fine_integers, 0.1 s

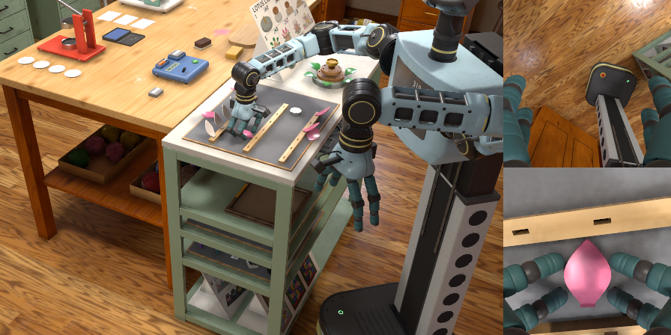R 436 -403 863, 0 0 -100, 73 68 0, 36, tips 19 -26 111, 19 26 111, -19 26 111, -19 -26 111. L 431 349 1190, 0 0 -100, 24 -97 0, 112, tips 19 66 131, 19 -66 131, -19 -66 131, -19 66 131. Base. Camera 855 1163 1918, -22 -78 -59, -97 25 3
43648,-40256,86289,-12591,-28767,-45,3551,1857,-2584,11099,1857,2587,11098,-1857,2588,11096,-1857,-2565,11078,43080,34864,118968,31142,3860,-11,11170,1857,6609,13105,1857,-6614,13101,-1857,-6614,13101,-1857,6611,13102,0,0,0

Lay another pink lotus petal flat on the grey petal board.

43668,-40206,86105,-12593,-28794,-63,3115,1857,-2344,10952,1857,2147,10897,-1857,2148,10896,-1857,-2125,10877,43058,34857,118977,31147,3861,-19,11170,1857,6611,13104,1857,-6614,13101,-1857,-6613,13101,-1857,6614,13101,-20,-11,1
